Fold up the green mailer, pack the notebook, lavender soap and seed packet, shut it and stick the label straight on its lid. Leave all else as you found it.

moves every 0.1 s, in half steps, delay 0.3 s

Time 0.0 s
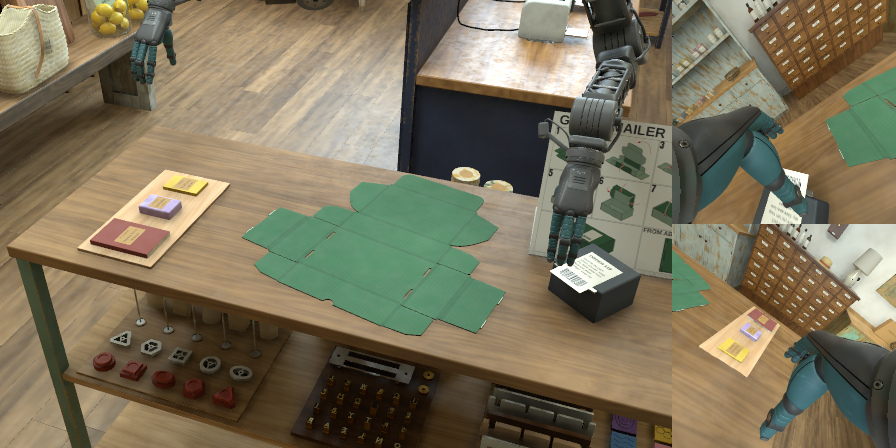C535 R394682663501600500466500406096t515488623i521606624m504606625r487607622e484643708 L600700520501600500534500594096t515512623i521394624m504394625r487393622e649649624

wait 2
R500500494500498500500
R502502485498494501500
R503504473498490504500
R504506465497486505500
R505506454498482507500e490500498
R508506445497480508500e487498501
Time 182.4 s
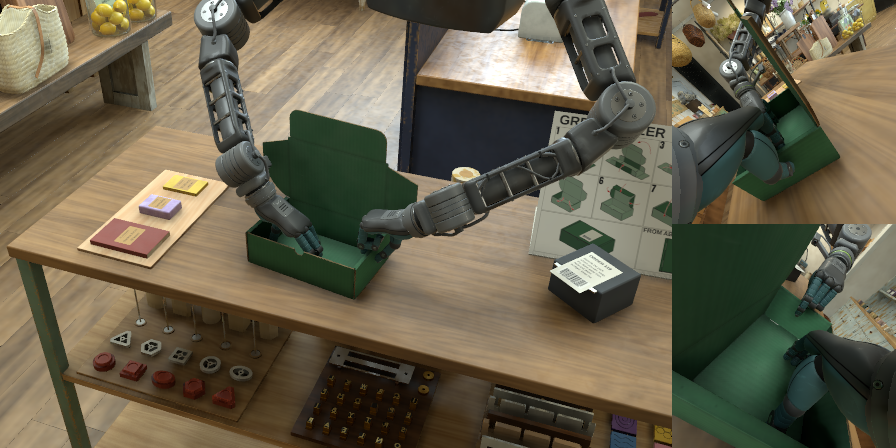C535 R481736553505600500588496453096t513488623i521601625m504598624r488602622e437644637 L518725542478597512585525454005t515466623i516435625m507456566r490459559e627653549

Lt502473487
Li501528487r500499499
Lm500500499
hold
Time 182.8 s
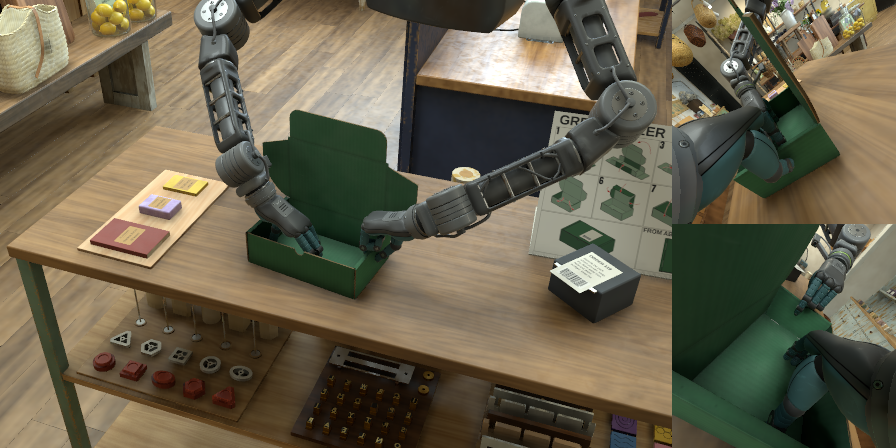C535 R481736553505600500588496454096t513488623i521601625m504598624r488602622e437644637 L518726541478597512585525454001t517462622i519437625m507455564r490458557e627653549

hold
L507500499505500506500
L509496498508500512500
L509494498509500516500
L510492496507500518500
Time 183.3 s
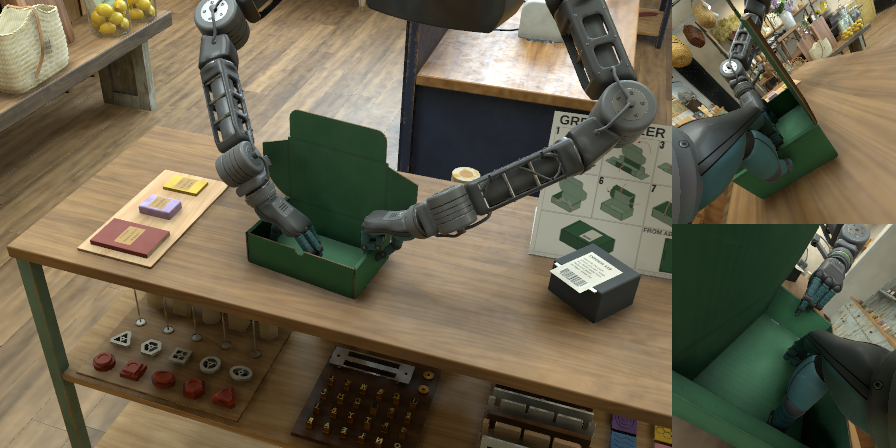C535 R481736553505600500588496453096t513488623i521601625m504598624r488602622e437644637 L519726542478597512585525454001t515462622i515437624m507455563r490457556e627653549

L509490498507500518500
L506488495509500516500
L505488496506500510500
L503490497
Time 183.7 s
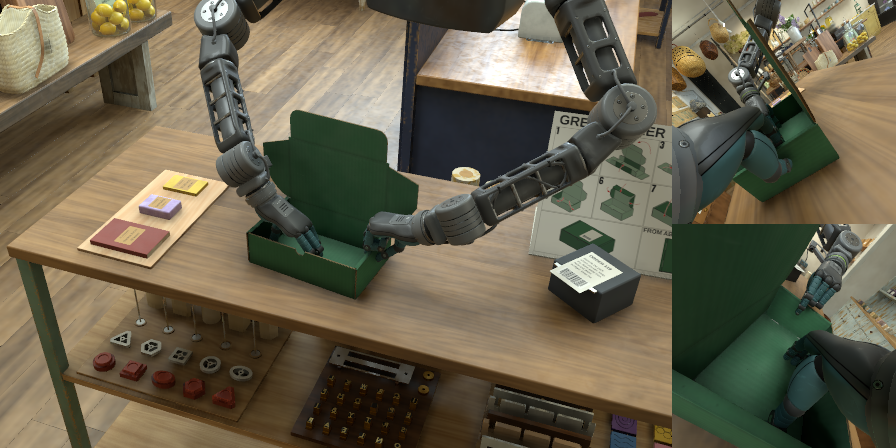C535 R481736553505600500588496454096t513489623i521601625m504599624r488602622e437644637 L519725542468593518582536456000t514461622i515436625m507455563r490457556e629656552

hold
hold
L500496500497500497500
L500500500495500491500
L500504503494500487500
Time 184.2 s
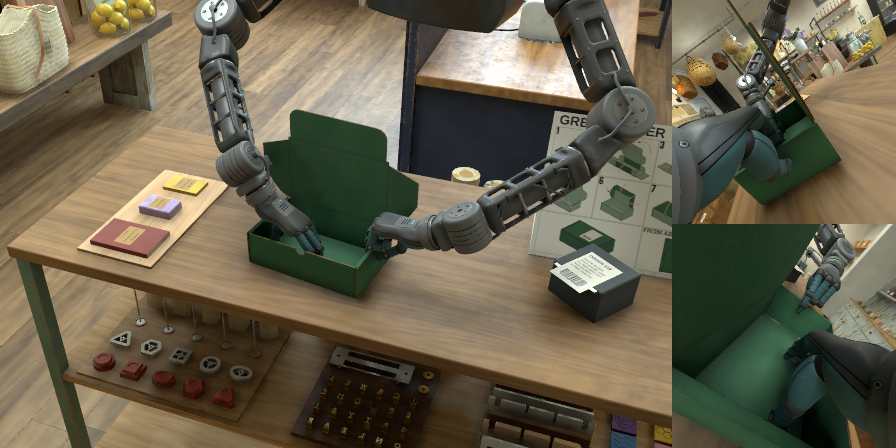C535 R481736553505600500588495454096t513490623i521601625m504600624r488602622e437644637 L520725541462590521579543457000t515461622i515436625m507455563r490457556e629657554

L500506503494500487500
L500508503495500491500
L500514503
L501518504497500497500
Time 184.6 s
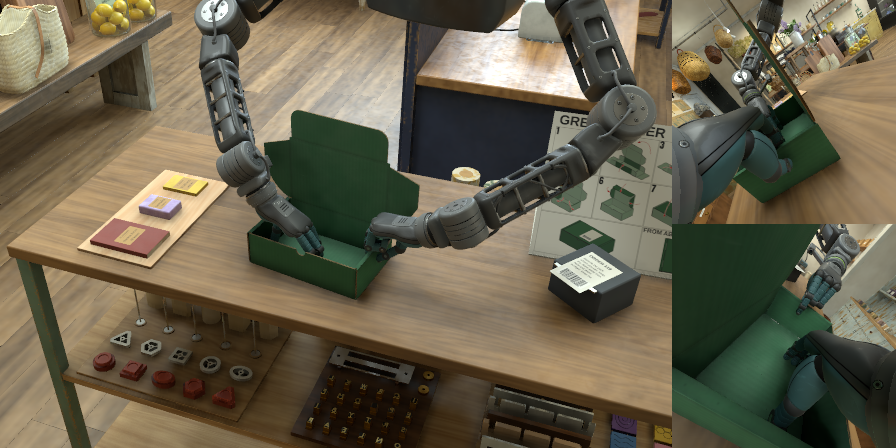C535 R481736553504600500588496453096t513489623i521601625m504599624r488602622e437644637 L520725541468593518582537456000t515461622i515436625m507455563r490457556e629656553

L503524503
L503528503e492506499
L501532504502498499500e490508501
L501538504
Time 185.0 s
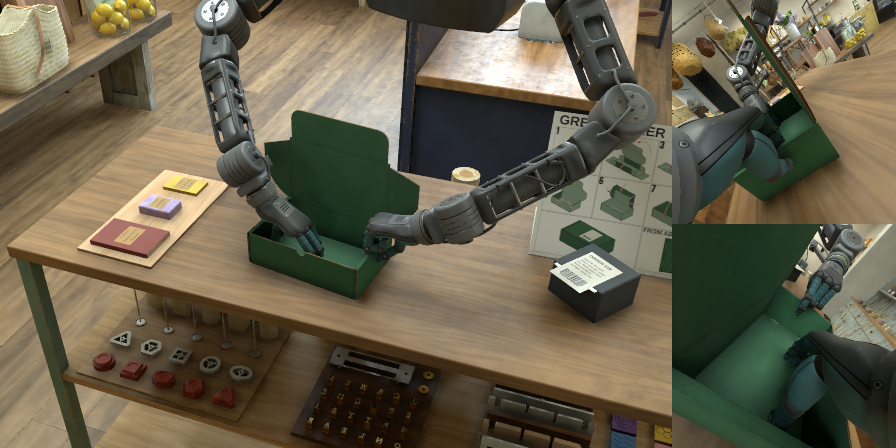C535 R481736553504600500588496453096t513489623i521601625m504599624r488602622e437644637 L519726541472595515583532454000t515461622i515436625m507455563r490457556e628655551

L502540506
L501540507t503477489
hold
hold
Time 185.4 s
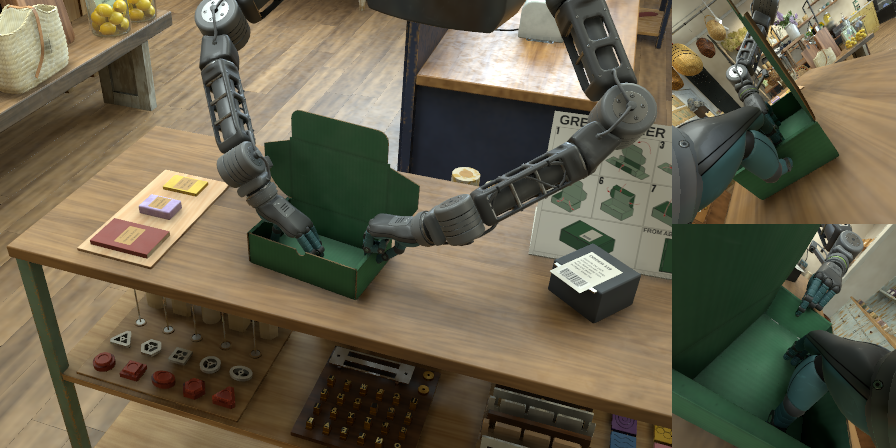C535 R481736553505600500588496453096t513488623i521601625m504598624r488602622e437644637 L520726541471594516583533455000t516460621i515435624m507455563r490457556e628655551

L501530507500498500500
L502520506503498503500
L502512506504500505500
L501504504504500505500
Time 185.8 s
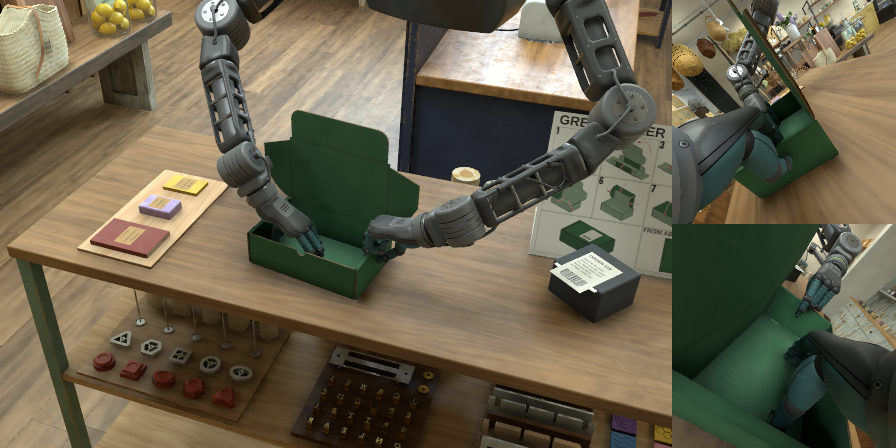C535 R481736553505600500588496453096t513488623i521601625m504598624r488602622e437644637 L520727541470594516583534455000t516459621i515434625m507455563r490457556e628655551

L501498504505498506500
L503490503505498509500
L503484503505500509500t503476488
L503478500505500509500
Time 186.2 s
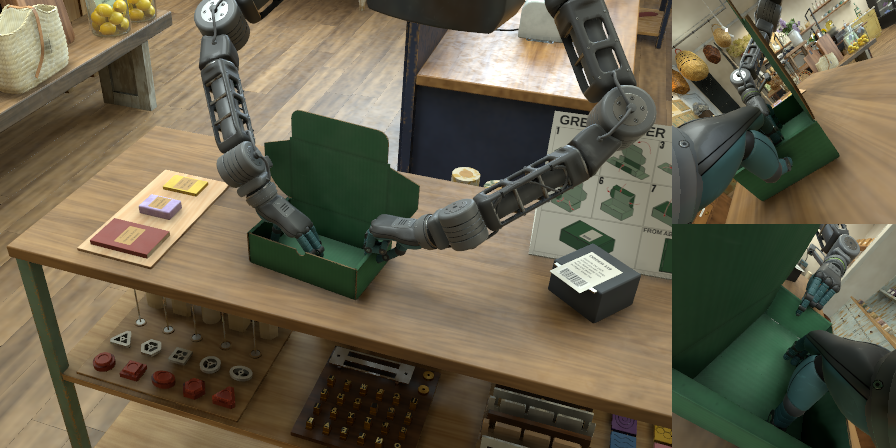C535 R481736553504600500588496453096t513489623i521601625m504599624r488602622e437644637 L520726541467592518581538456000t516460621i515435625m507455563r490457556e628656552

L503482500t504474487
hold
hold
L506494500500500500500
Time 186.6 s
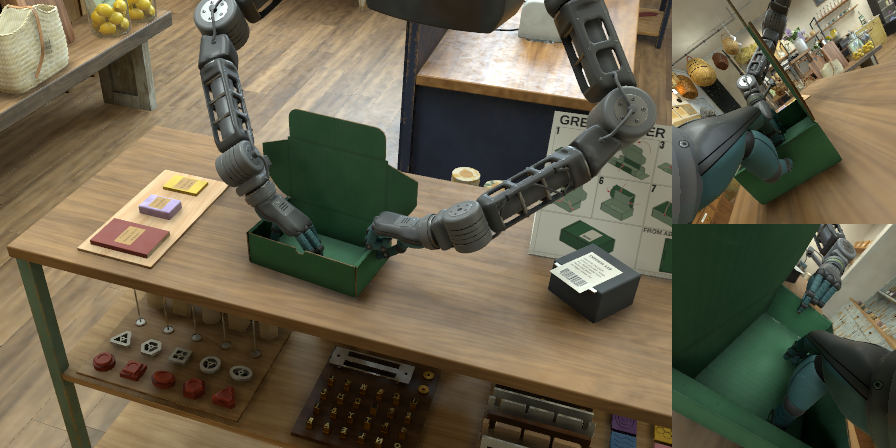C535 R481735553506600499588495454096t513490624i521601625m504600623r488602622e437644637 L519724541462590521579544457000t515461622i515436625m507455563r490457556e629657554

L504498502498500494500
L501504502495500488500
L501510502494500487500
L500510503492500488500i505527488
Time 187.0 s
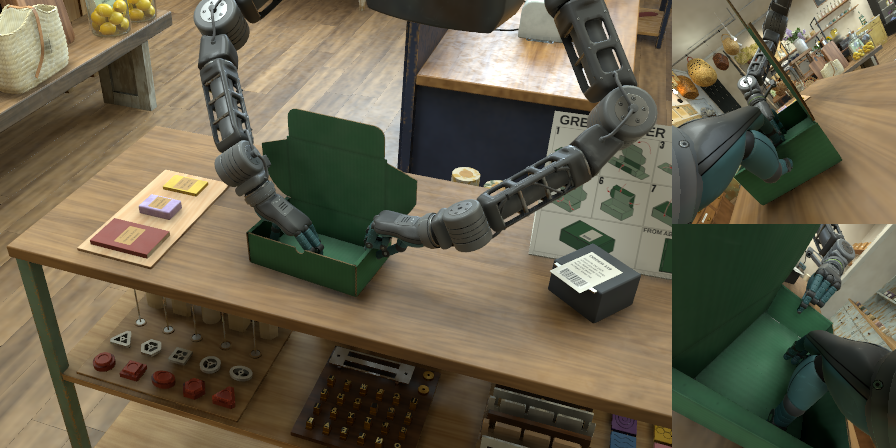C535 R481735553506600499588494454096t513490624i521601625m504600623r488602622e437645637 L519724541462590521579543457000t515461622i515436625m507455563r490457556e630657554

L501512504495500491500
L501514504
L502518506500500497500
L502524506
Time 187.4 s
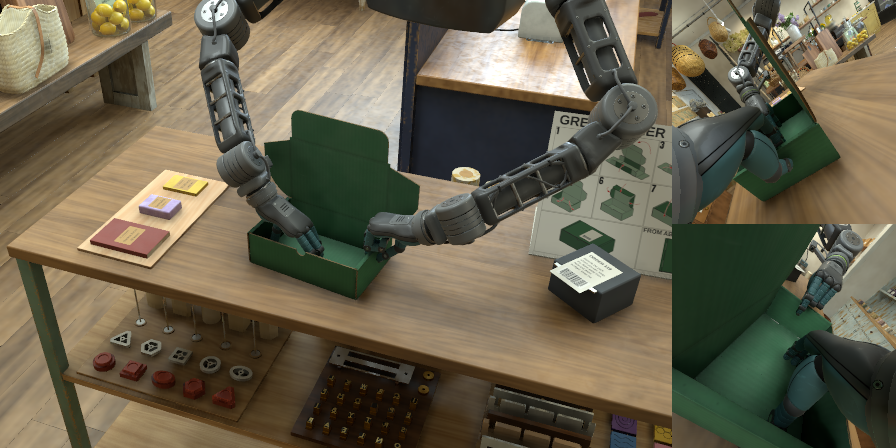C535 R481736553504600500588496454096t513489623i521601625m504599624r488602622e437644637 L519725541471594516583533455000t516461622i516437625m507455563r490457556e628655552

L502528506
L504534507t502475488i504529487
L504538507
L504540507e489508502
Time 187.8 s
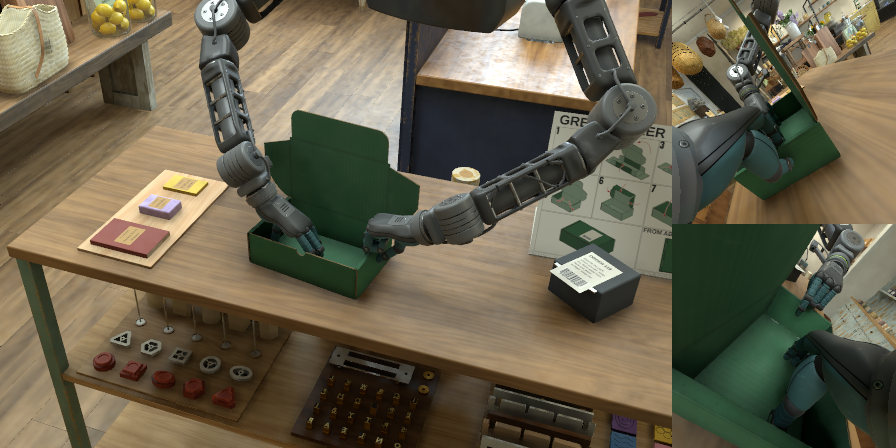C535 R481736553505600500588496454096t513489623i521601625m504599624r488602622e437644637 L519726541471595516583533455000t517461622i517436625m507455563r490457556e628655551

L502542506
hold
hold
L505532506501498502500
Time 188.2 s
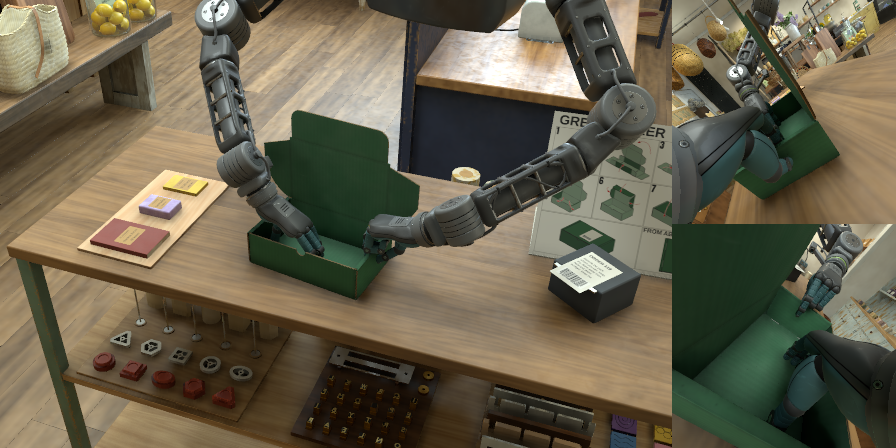C535 R481736553505600500588496454096t513488623i521601625m504598624r488602622e437644637 L519726541471594516583533455000t517460621i515435624m507455563r490457556e628655551

L510524505504498507500
L513518502506500510500
L514510498508500512500
L516504497508498512500
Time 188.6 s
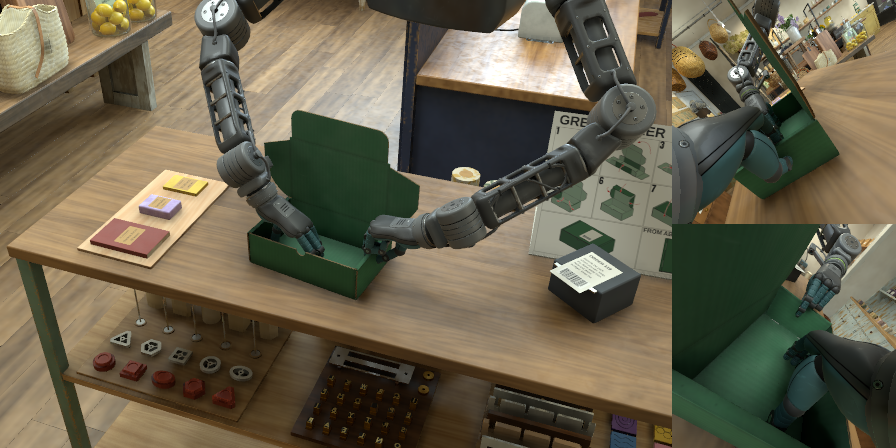C535 R481736553505600500588496454096t513489623i521601625m504599624r488602622e437644637 L520727541468593517582536455000t517459621i515434625m507455563r490457556e628655552

L517496495508498512500t502479490
L519488494508500512500
L519484494508500512500
L509488498501500504500
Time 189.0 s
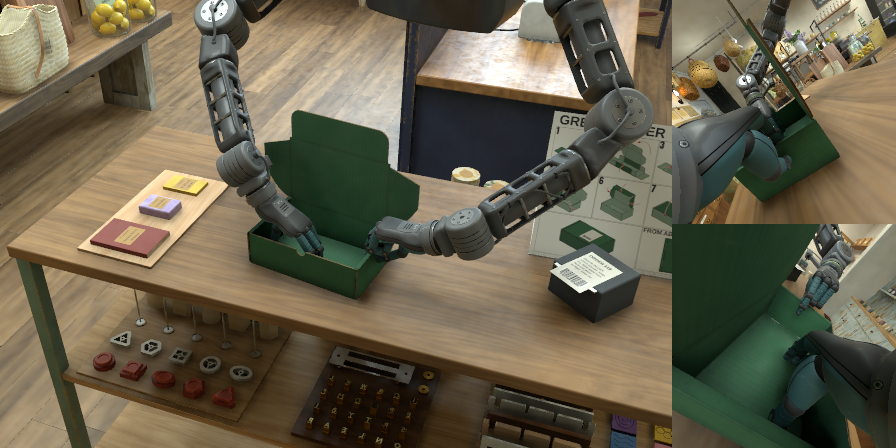C535 R481736553504600501588497453095t513491624i521601625m504601624r488602622e437644636 L520726541460589522578546458000t516457621i515433626m507455563r490457556e629658555

L497494503495500491500
L490496506492500485500
L485498510492500485500t504477489
L481500514492500485500
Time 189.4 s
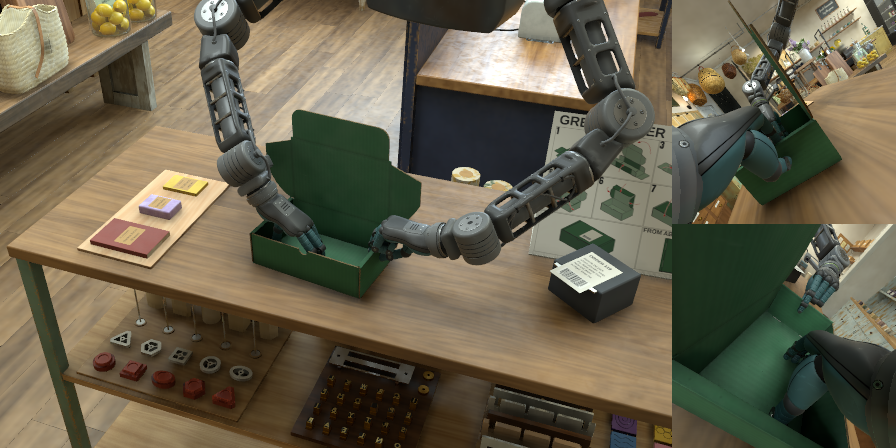C535 R481735553505600500589496454094t514493624i521601625m504604623r488602622e437644637 L521725540456587524576550458000t516458621i515434625m507455563r490457556e630659556

L481498514492500488500i505526488e491484481
L492496507500500500500e498494491
L504496499506500510500t503472486i505523489
L511496498509500516500t503471484i504521490
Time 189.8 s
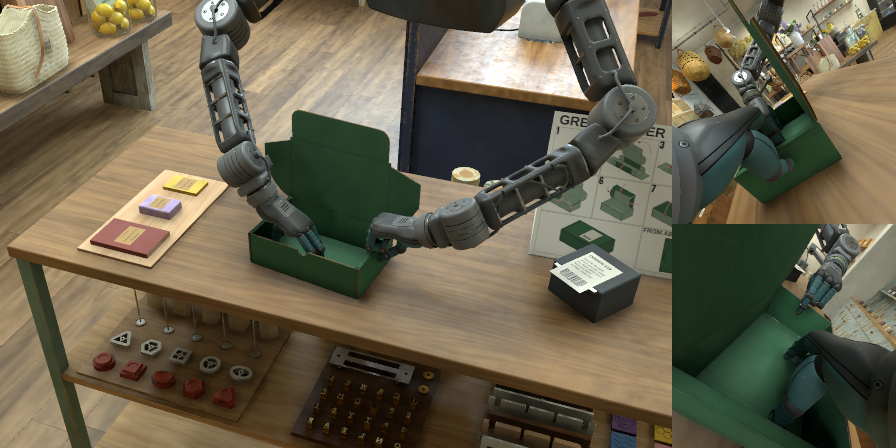C535 R481736553504600500589496454096t513490623i521601625m504600624r488602622e437644637 L519725541468593518582537456000t517462623i516439625m507455563r490457556e629656553

L514494495509500519500t503469484i505523489
L518494493510500518500
L522494492510500518500t503472486i505526488
L523494490510500518500
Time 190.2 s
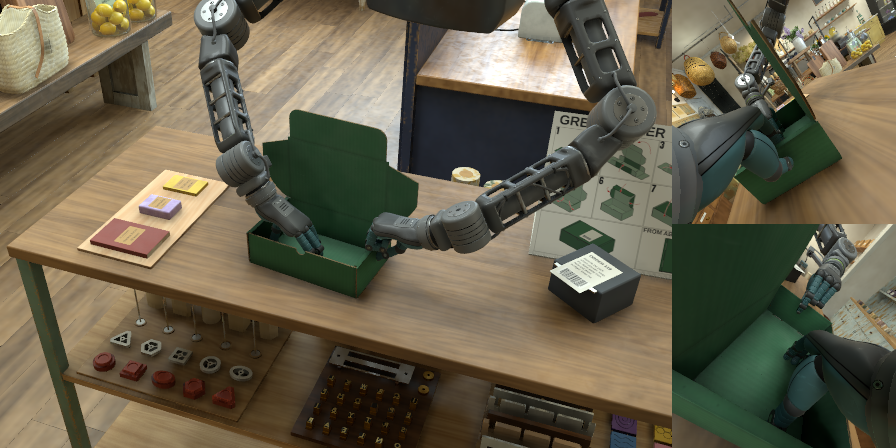C535 R481736553505600500589496454096t513490623i521601625m504600624r488602622e437644637 L520725541461590521579544457000t517459622i516440624m507455563r490457556e629657553

L522494492509500516500
L518492493506500513500
hold
Lt504473486i505529487
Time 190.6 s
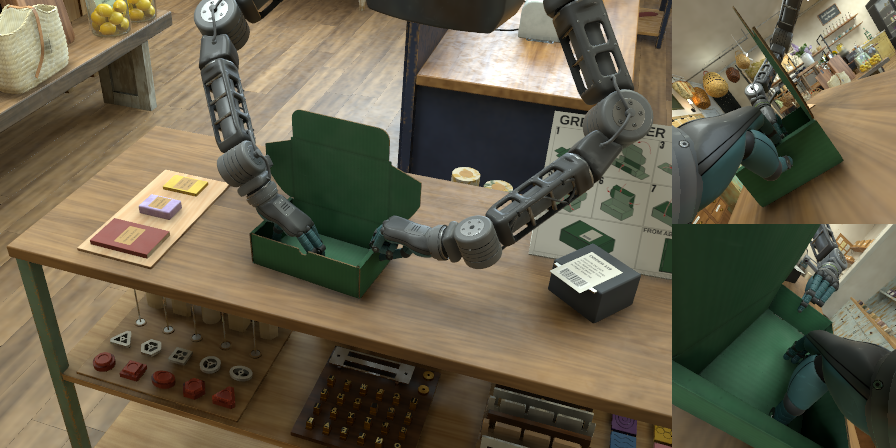C535 R482735553505600500589496454094t513493624i521601625m504604624r488602622e437644637 L522724540451583527573556460000t516458622i516438625m507455563r490457556e629660557

hold
hold
L506498500495500491500
L501500504490500479500
L497502505488500474500
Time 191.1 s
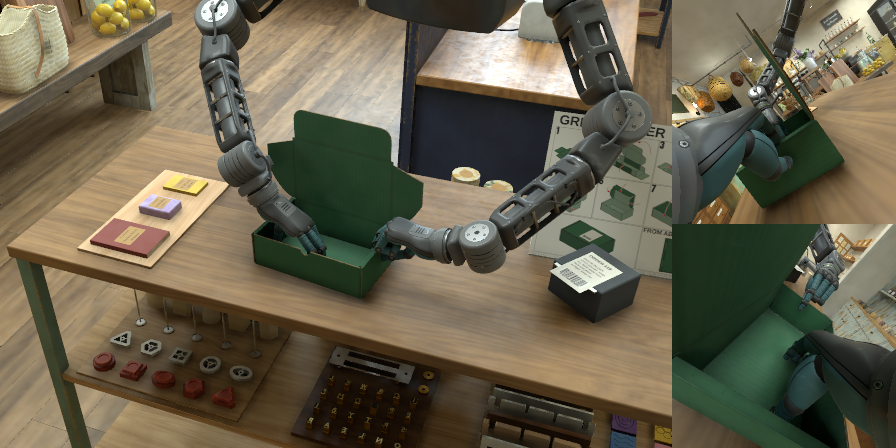C535 R482735553505600500589496454094t514495625i521601625m504606624r488602622e437644636 L522724540449582528571558461000t517459622i516437625m507455563r490457556e629661558

L495506510488500474500e502470472
L495508510489500478500e497474476
L495510510491500484500t504472485i504526488e494484484
L498516507495500491500e493496492
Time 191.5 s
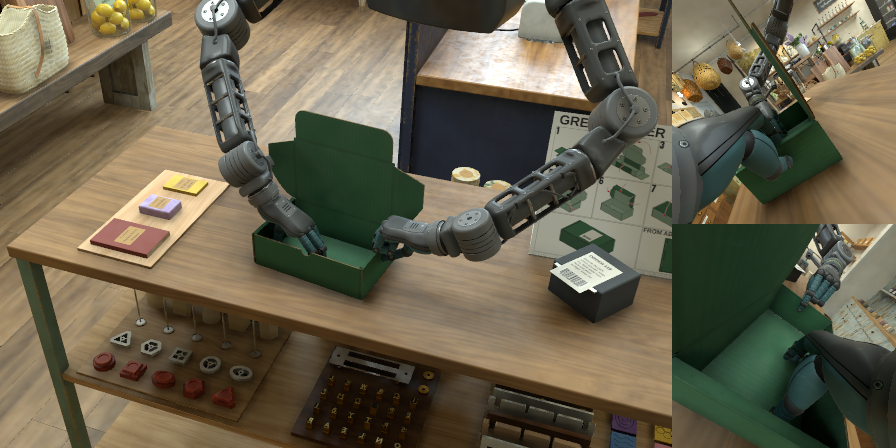C535 R482736553504600501589497454094t514494625i521601625m504605624r488602622e437644636 L522725540461590522579544457000t517459622i516439625m507455563r490457556e630657554

L501522507499500496500
L501528507499500496500
L499532508t503474486
L498534510t501478489i504529486
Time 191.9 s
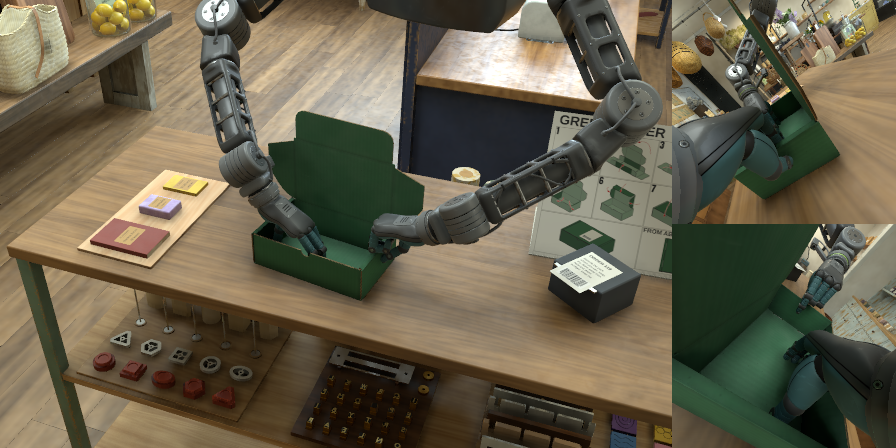C535 R482736552504600501589497454095t514492624i521601625m505603624r488602622e437644636 L522726540473595515583531455000t517458622i517440624m507455563r490457556e629653550

L499536511499500496500
L499538511
hold
hold
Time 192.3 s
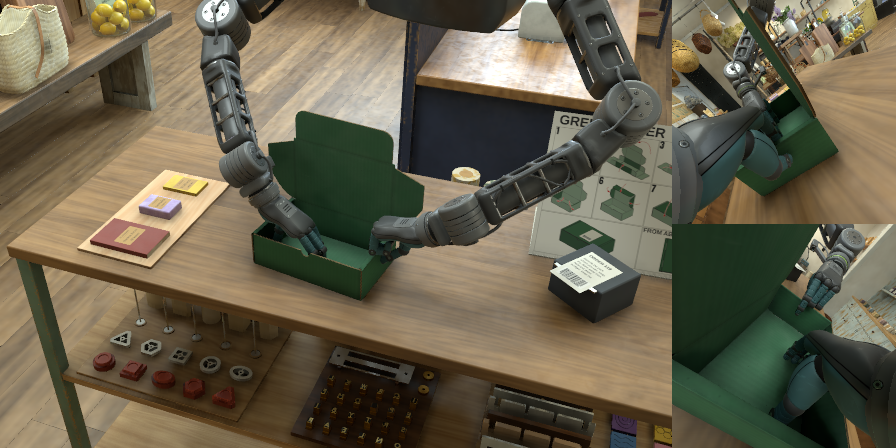C535 R482736552504600501589497454095t514491624i521601625m505603624r488602622e437644636 L522727539473595514584530454000t518456621i517438625m507455563r490457556e629653550

hold
L498528513499498493500t501484493i503523491
L495518512496498490500t500494498i500508498
L495510515496500490500t500501500i499499500
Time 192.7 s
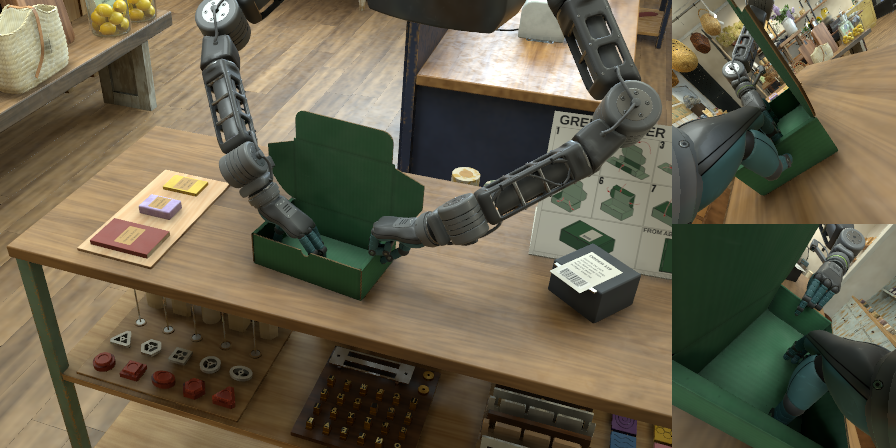C535 R482736552504600501589497454095t514491624i521601625m505603624r488602622e437644636 L522727539474596514584529454000t518455620i517438625m506455563r490457556e629653550

L495500518496502490500t498503500i495497500
L492490515496500490500i498497500
L495478510498500491500
L504464505i500502500
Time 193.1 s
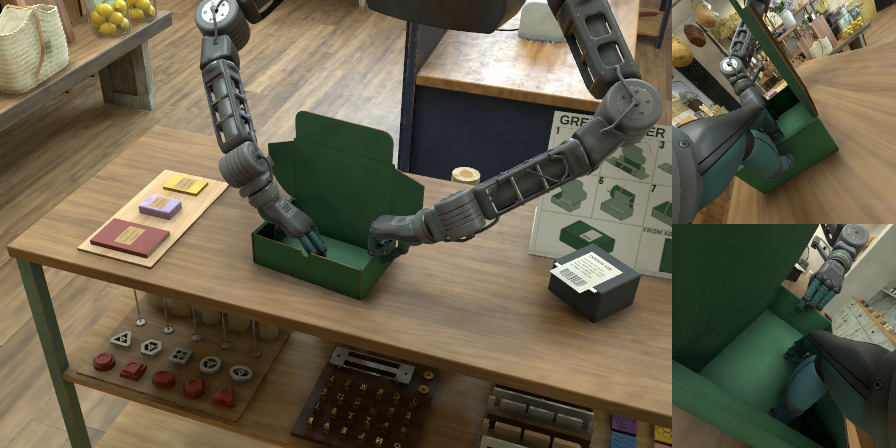C535 R482736552504600501589497454095t514492624i521601625m505603624r488602622e437644636 L522727539478597511585524454000t519457621i519437625m507455563r490457556e629652549

L510452499t501496498i500503499
L511448498t500496498
L511450498t499502501i499500500m500500502r500501501e521470490
L507470499t498508503i499498501m500501506r500501505
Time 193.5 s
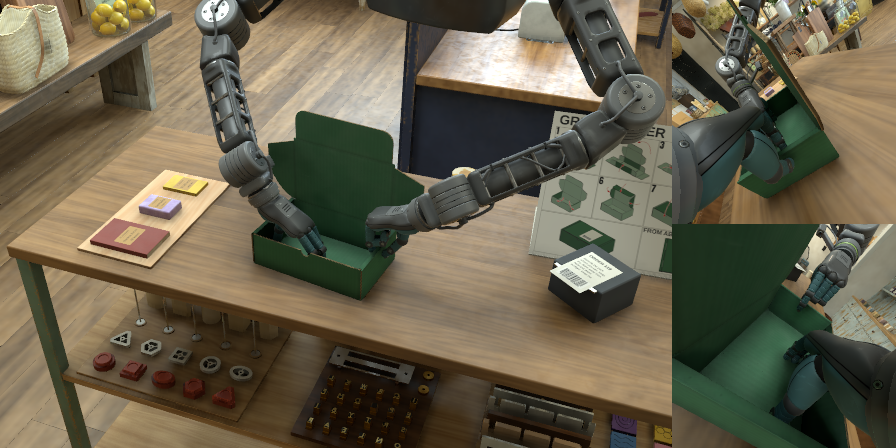C535 R482736553504600501589497454095t514493624i521601625m504604624r488602622e437644636 L522722541484598509587518453002t518462622i517435625m507455563r490457556e629648546

L504492502t498511504i499498501r500503506
Lt498509502i499498500m500500506r500502507
Lt499506502i499499500m500499504r500501505
Lt499504501i499499500m500499503r500500504
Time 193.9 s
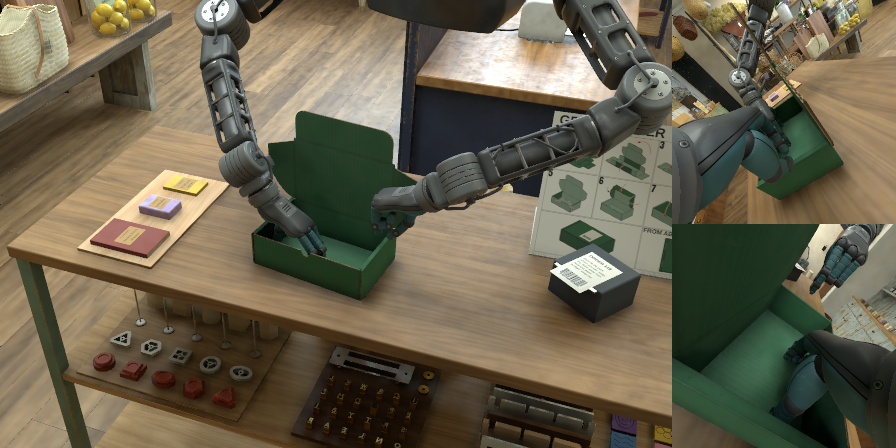C535 R482736553504600501589497454095t514493624i521601625m505604624r488602622e437644636 L524712539484598509587518453000t517461622i517436625m507456565r490458557e633643545

L500502503m500500502
L497502503m500500502
hold
L497502503m500500502
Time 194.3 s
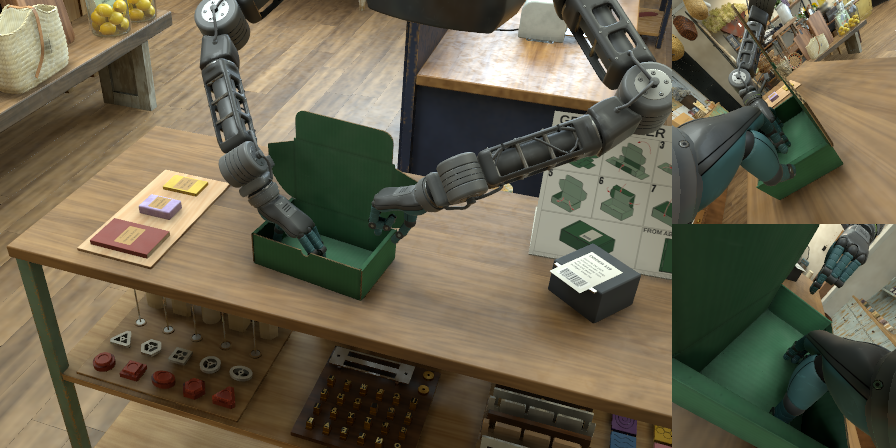C535 R482736553504600501589497454095t514493624i521601625m504604624r488602622e437644636 L524712539484598509587518453012t516471625i516434626m507455571r490460565e633643545

hold
hold
Lm500501501
Lt500501500i499498500
Lt499510502i500488502m499500512r500501505
